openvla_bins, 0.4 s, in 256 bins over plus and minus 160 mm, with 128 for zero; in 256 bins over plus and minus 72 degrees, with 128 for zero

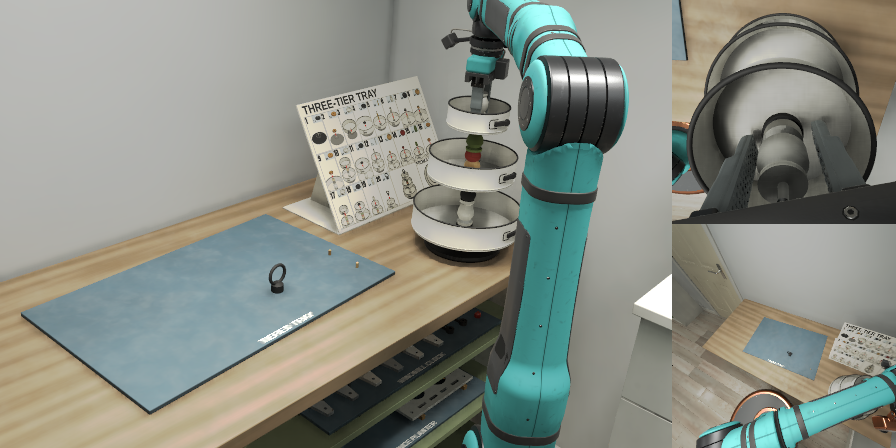R 291 -226 1518, -3 90 44, 42 -38 82, 46. Camera 1497, 4 -90 -43

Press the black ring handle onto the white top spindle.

129 100 113 127 128 128 108
